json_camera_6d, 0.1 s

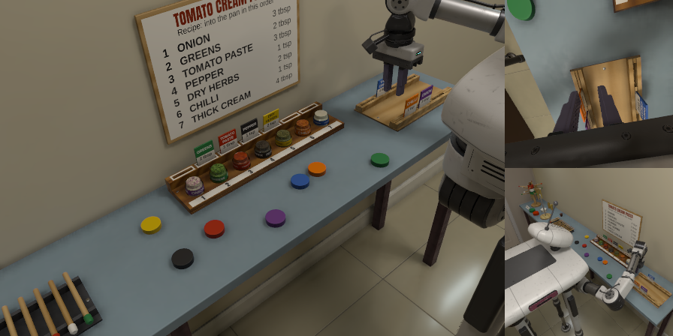R 358 -202 1078, 11 79 60, -61 -43 67, 27. Base. Camera 1379, -8 -77 -63
{"arm": {"position": [0.358, -0.202, 1.078], "rotation": [-0.787, 0.438, -0.434, -0.607, -0.426, 0.671], "gripper": 0.027}, "base": [0.000, 0.000, 0.000]}

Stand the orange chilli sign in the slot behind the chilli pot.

{"arm": {"position": [0.400, -0.204, 1.086], "rotation": [-0.788, 0.437, -0.434, -0.604, -0.412, 0.682], "gripper": 0.027}, "base": [0.000, 0.000, 0.000]}
